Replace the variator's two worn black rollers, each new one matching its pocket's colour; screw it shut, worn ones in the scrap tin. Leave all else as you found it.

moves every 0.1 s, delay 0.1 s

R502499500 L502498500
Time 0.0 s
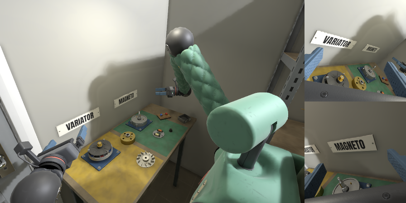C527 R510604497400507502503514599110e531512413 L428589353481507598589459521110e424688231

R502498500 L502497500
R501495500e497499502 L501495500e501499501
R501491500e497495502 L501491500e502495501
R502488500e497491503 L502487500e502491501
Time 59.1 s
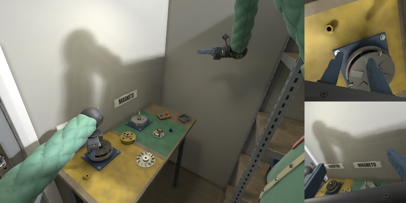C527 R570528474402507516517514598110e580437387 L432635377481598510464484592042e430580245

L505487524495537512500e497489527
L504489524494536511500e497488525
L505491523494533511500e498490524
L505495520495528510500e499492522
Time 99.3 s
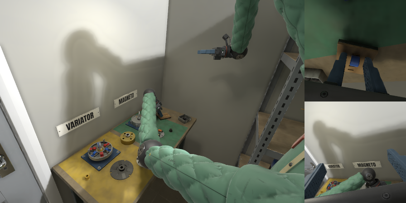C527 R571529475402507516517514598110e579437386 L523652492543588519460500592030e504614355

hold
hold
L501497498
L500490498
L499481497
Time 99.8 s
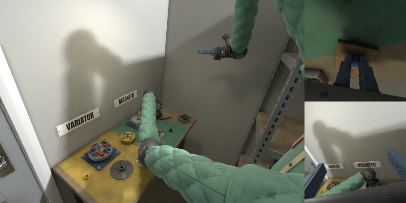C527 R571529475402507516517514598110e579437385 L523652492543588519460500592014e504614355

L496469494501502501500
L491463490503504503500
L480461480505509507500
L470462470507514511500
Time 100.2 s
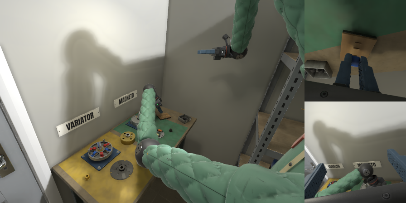C527 R571529475402507516517514598110e579437385 L520639490541589520464496593014e498612353

L462469462508518514500
L456475457509520516500
L454483455508521516500
L453488453507521516500
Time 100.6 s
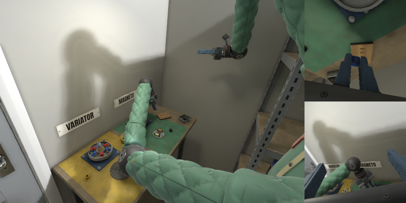C527 R571529475402507516517514598110e579437385 L507629477529593522487482597014e484612343

L454493453506521516500
L452495453506522517500
L452497453505522517500
L452498452503521517500
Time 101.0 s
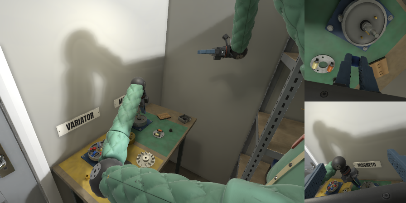C527 R571529475402507516517514598110e580437386 L485625455510596525527473592014e462610319

L453498452502521517500
L452498453502521517500
L453499454501521517500
L453500453500521518500
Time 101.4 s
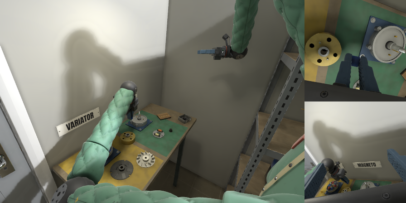C527 R571529475402507516517514598110e580437386 L468625438496596527555480581014e450606303

L454503454499520518500
L454507455498520518500
L457511458497519516500
L462514462497516514500
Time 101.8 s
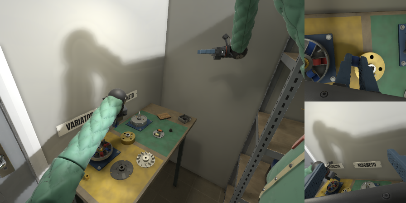C527 R571528474402507516517514598110e580437386 L448627419480593529580499560014e439599280

L470516469497511510500
L477517475498507507500
L484515483499504504500
L489512488
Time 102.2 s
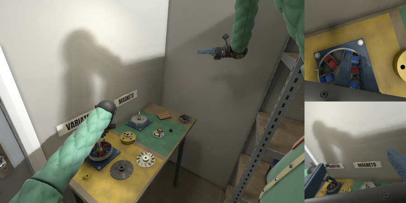C527 R570528474402507516517514598110e580437386 L434635404470590530589515544014e435596261

L496505495
hold
hold
hold
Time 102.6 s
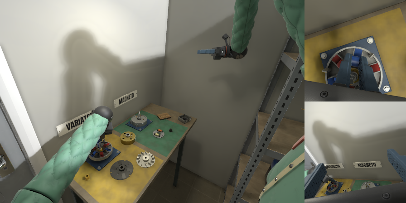C527 R570528474402507516517514598110e580437386 L431638402470590530589515543014e435597260

hold
hold
L502498501
L503498501
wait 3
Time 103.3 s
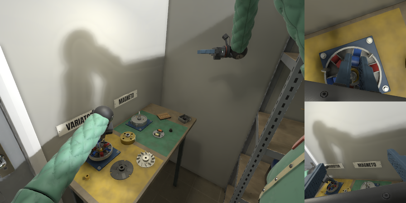C527 R570528474402507516517514598110e580437386 L432638402470590530589515543014e435597260

L501501500
L501504500
L501506500
L502506499
L502506500
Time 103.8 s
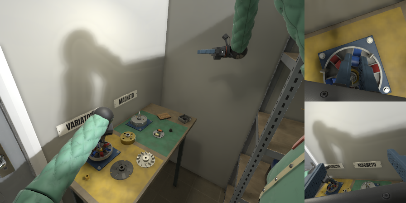C527 R570528474402507516517514598110e580437386 L432640402470590530589515544014e436598260

L502505500
L501504500
L501503500
L502502500
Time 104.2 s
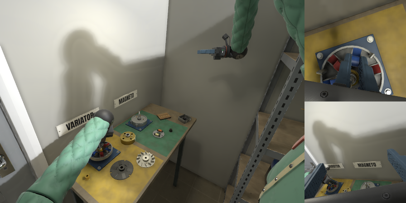C527 R570528474402507516517514598110e580437386 L432643402470590530589515543014e436598260

L502501500
L502499500
L503499501
L504499501
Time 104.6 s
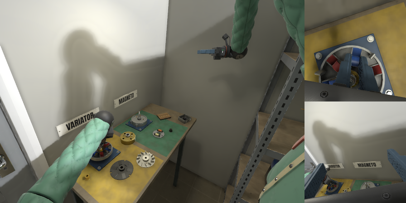C527 R570528474402507516517514598110e580437386 L432644402470590530589515543014e436599260

hold
L503500500502500497500
L502501500503500493500
L502502500504500492500
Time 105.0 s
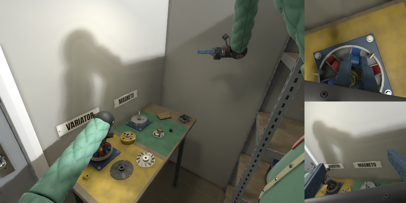C527 R570528474402507516517514598110e580437386 L432644402470590531589514544014e436599259

L501501500504500492500
L501502500503500494500
L501502500502500496500
L501500500
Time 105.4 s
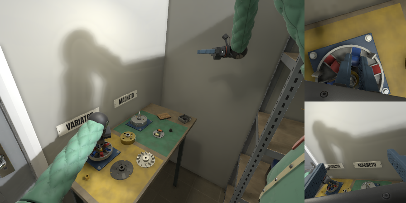C527 R570528474402507516517514598110e580437387 L432646402481591536590501544014e437601256

hold
hold
L502499500500500500510
L502499500500500500508
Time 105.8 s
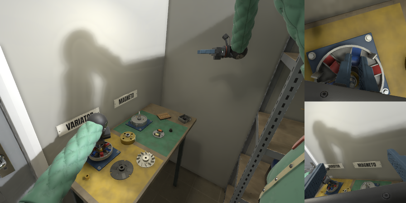C527 R571528474402507516517514598110e580437386 L432646402482591536590500544014e437601256

hold
L501498500
L501497500
L501491500
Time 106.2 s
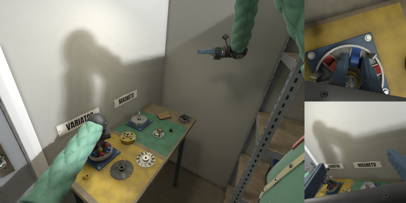C527 R570528474402507516517514598110e580437386 L432646402482591536590500544022e437601256

L501483499
L503473498500498500500
L506467496500496499500
L513466490499493499500
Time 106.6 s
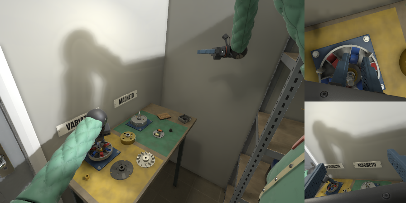C527 R570528474402507516517514598110e580437386 L432638401481591536589500546022e436599256

L521470483499489499500
L531478474498486499500
L538488468498484499500
L543499464498482499500
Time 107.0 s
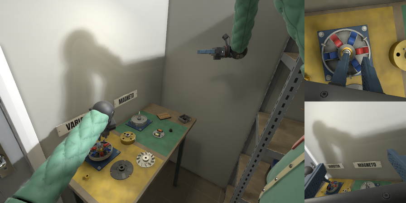C527 R570528474402507516517514598110e580437386 L444628391477592530578500562022e435596252

L544509464499481499500e508518491
L539518467499483499500e510522492
L534524472499485500500
L526525478499488500500
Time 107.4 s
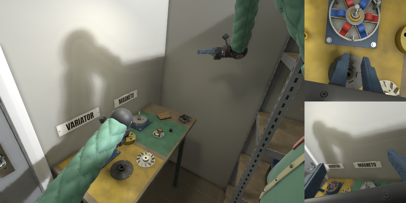C527 R571528474402507516517514598110e580437386 L460634378471593523561499579022e438604247

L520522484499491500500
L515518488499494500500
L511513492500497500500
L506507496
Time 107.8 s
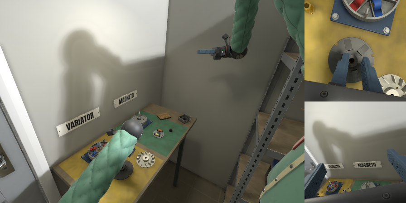C527 R570528474402507516517514598110e580437386 L466642373469593520553500585022e441608246

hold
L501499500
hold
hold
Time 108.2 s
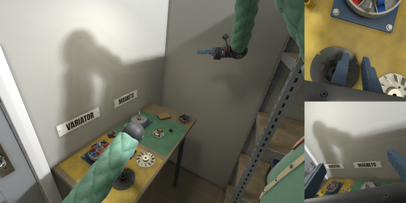C527 R570528474402507516517514598110e580437386 L467644373469593520553500585022e441609245

hold
hold
L503495496
L504492490500499500500
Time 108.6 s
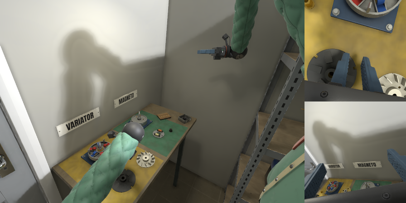C527 R570528474402507516517514598110e580437386 L467644372469593520553500585022e441609245

L506494482499498500500
L508498476499498499500
L509502474499498499500
L508505475499498499500
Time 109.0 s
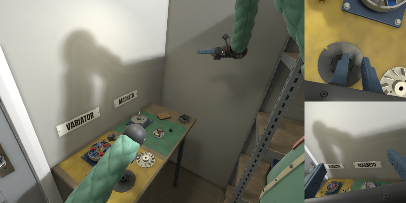C527 R570528474402507516517514598110e580437386 L469642365469593518551500586022e441607240

L506507483
L504508492500499500500
L503506497
hold
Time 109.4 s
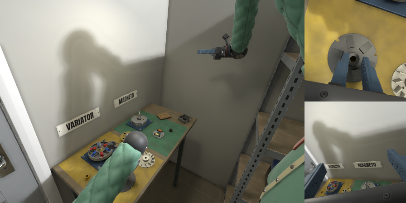C527 R570528474402507516517514598110e580437387 L471646358469594517549500587022e442608233

hold
hold
L501505500500500500520
L501512500
L501516500
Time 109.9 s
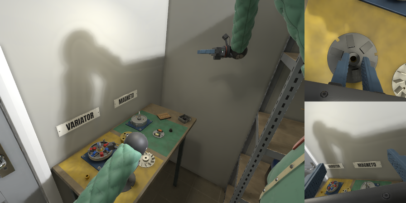C527 R570528474402507516517514598110e580437386 L471647358469594517549500587024e442608232

L501516500
L501513500
L502508499
L502503499
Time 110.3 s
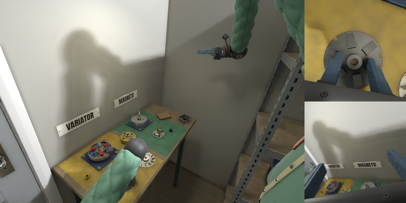C527 R570528474402507516517514598110e580437386 L470654358469594517549500587042e444610231

hold
hold
L501499500500500500460
L501499500500500500460
L501498500500500500460
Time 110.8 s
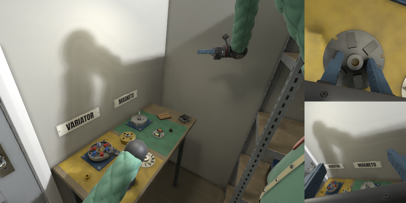C527 R570528474402507516517514598110e580437386 L471655358469594517549500587042e444610231

L501498500500500500468
hold
hold
L502497500
L502491500
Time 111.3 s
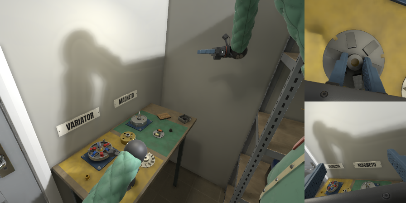C527 R570528474402507516517514598110e580437386 L471655358470594517549500587027e444610231

L501483501
L500472501
L499465503
L492462510500499501500
